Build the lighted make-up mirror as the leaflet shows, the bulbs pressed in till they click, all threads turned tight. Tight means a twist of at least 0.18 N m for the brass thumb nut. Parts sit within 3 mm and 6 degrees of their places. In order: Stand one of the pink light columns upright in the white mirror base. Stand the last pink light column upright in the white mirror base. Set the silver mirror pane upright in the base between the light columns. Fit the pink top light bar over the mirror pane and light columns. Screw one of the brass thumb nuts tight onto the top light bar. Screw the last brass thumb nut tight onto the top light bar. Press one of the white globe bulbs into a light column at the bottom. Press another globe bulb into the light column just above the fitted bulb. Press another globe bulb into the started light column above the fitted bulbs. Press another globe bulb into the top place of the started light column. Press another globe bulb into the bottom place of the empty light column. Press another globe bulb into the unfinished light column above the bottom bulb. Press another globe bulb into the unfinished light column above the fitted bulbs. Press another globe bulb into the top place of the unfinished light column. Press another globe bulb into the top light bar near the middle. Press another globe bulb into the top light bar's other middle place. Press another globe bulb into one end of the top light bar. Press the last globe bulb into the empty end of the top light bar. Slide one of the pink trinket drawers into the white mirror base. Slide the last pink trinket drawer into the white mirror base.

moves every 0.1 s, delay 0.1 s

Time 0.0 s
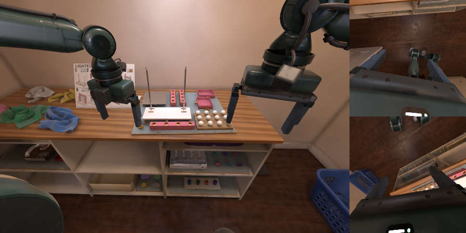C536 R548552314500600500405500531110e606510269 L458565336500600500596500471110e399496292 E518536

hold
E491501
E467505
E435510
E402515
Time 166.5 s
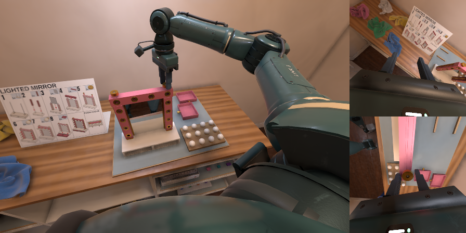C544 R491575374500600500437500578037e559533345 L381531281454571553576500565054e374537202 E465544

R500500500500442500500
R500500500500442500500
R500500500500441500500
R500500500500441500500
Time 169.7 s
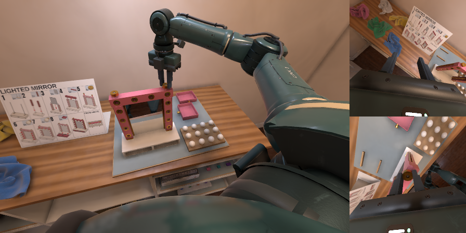C544 R491575374501600500580500440025e558534345 L381531281454571553576500565054e374538202 E465544

R499500500500558500500
R499500500500558500500e499497500
R499500500500558500500
R499500500499559500500
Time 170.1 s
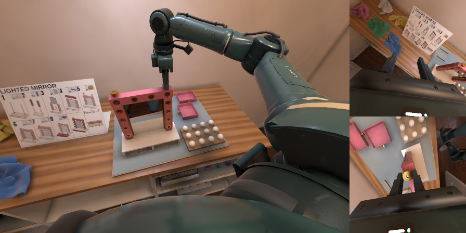C544 R491575374501600500504500400025e558533345 L381531281454571553576500565054e373537202 E465544

R499500500499558500500
R499500500500559500500e500499500
R500500500500555500500
R500500500500534500500
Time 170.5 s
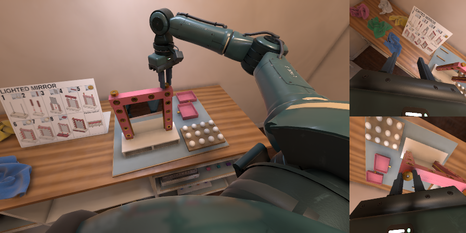C544 R491575374501600500426501433025e558534345 L381531281454571553576500565054e373538202 E465544

R500500500500512500500
hold
hold
R499500500500525500500
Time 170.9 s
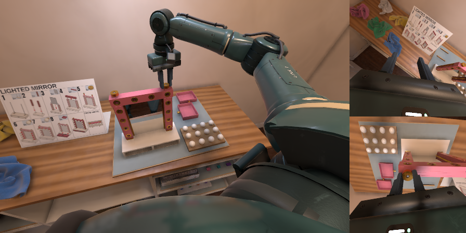C544 R491575374501600500414501449025e558534345 L381532281454571553576500565054e374538202 E465544

R499500500500549500500e499497500
R500500500500557500500
R500500500500555500500
R500500500500536500500
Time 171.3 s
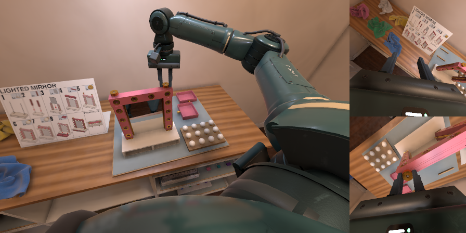C544 R491575374501600500401501512025e558533345 L381531281454571553576500565054e374537202 E465544

hold
hold
hold
R500500500500526500500
